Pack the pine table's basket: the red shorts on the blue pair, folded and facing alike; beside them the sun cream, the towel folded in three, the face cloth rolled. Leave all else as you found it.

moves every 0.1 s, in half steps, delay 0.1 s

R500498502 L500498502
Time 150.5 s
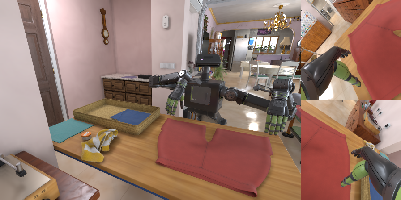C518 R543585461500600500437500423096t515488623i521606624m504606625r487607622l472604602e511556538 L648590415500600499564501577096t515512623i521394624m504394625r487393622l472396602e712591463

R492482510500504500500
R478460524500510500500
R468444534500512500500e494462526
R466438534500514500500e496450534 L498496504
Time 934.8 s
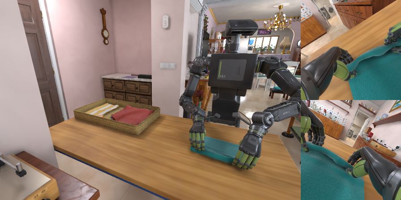C518 R567618411499584446456451425014t515533624i521563625m504562625r488557622l473559609e574596532 L598618389476596511559506581034t515478624i521429625m504430625r488430622l473428609e696560428

L502496502490500506500t500499500i501500500m500501500r500505500l500505500
L500498504490500506500l500505500
L502498504492500506500i500501500r500504500
L502496502494500504500t500499500m500501500l500502500
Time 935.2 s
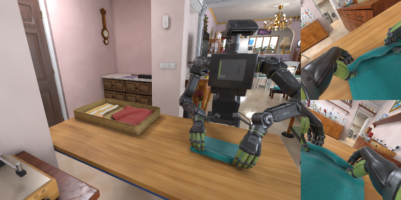C518 R567618411499584446456451425014t515533624i521563625m504562625r488557622l473559609e574596532 L598618389472596505559513580032t515477624i521430625m504432625r488434622l472432609e698562429

Li499501500
Li500501500
L500498502t500499500m500501500r500501500l500501500
Li500501500
hold
L500498504496500504500t500499500i500501500m500501500r500501500l500501500
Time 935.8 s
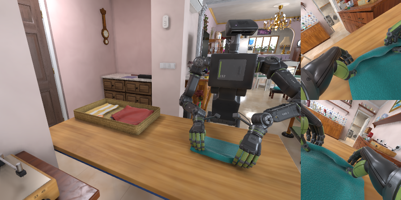C518 R567618411499584446456451425014t515533624i521563625m504562625r488557622l473559609e574596532 L598618389471596503558516580029t516476624i521431625m504433625r488437622l472435609e699563429

L502496506490498508500
L504496510488498510500t500499500i500501500
L504498512486500510500t500499500m500501500r500501500
L504498510484500512500i500501500l500501500
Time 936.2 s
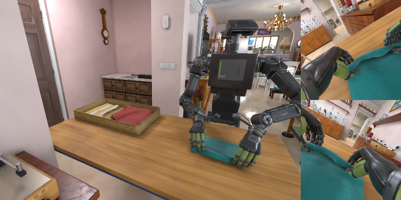C518 R567618411499584446456451425014t515533624i521563625m504562625r488557622l473559609e574596532 L598617389466594497557523579027t516475624i521432625m504434625r488438622l472436609e702566431

L504498510480500514500t499499500
L504498510478500516500t499499500i500501500m500501500r500501500
L506498510478500516500t500499500
L506500510482500512500t500499500i500501500l500501500e512534530
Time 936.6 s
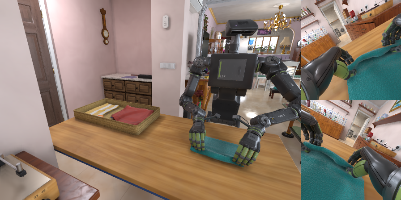C518 R567618411499584446456451425014t515533624i521563625m504562625r488557622l473559609e574596532 L599617391457589484554540574025t515474624i521433625m504435625r488438622l472437609e706574437

L504500510490500506500t500499500m500501500r500501500
L504498508496500504500i500501500
L504498508496500504500m500501500r500501500l500501500
L504498508t500499500i500501500r500501500
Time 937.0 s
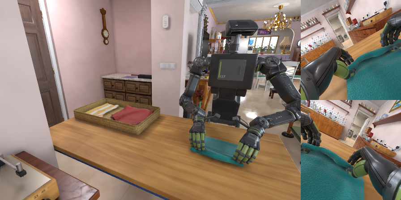C518 R567618411499584446456451425014t515533624i521563625m504562625r488557622l473559609e573596532 L599617392451584477551549571022t515472624i521434625m504436625r488440622l472438609e708579442

Li500501500m500501500
Lr500501500l500501500
Li500501500m500501500
Lr500501500
R500498500 L498498500i500501500m500501500
R498498496 L498498496t500499500l500501500
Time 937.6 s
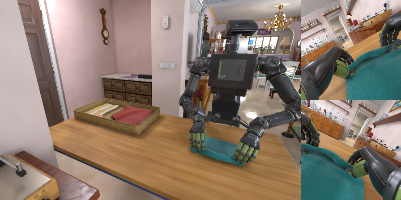C518 R567618411499584446456451425014t515533624i521563625m504562625r488557622l473559609e573596532 L600617393450583476551550570020t515471624i521436625m504437625r488441622l472439609e709580443

R494498494 L496498494r500501500
R494498494 L496498494i500501500m500501500
R494498494 L496498496
R496498494 L496496496l501501500
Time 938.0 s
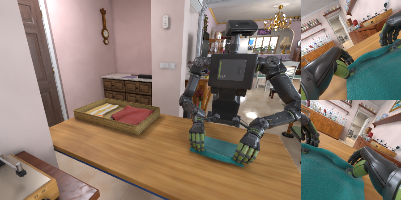C518 R566618410499584446456451425014t515533624i521563625m504562625r488557622l473559609e573595531 L599617391450583476551550570018t516470624i521436625m504438625r488442622l472440609e708579442

R496496496 L496496496t500499500i500501500r500501500
R498496498
Lm500501500
hold
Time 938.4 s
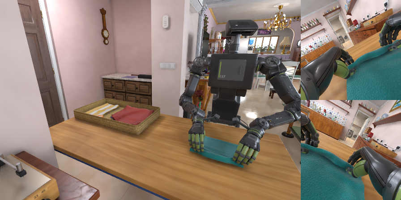C518 R565618409499584446456451425014t515533624i521563625m504562625r488557622l473559609e572595530 L598617390450583476551550570017t516470624i521438625m504439625r488443622l473441609e707579442

Ll500501500
Li500501500r500501500
Lt500499500
R502500504
Lm500501500
hold
Ll500501500
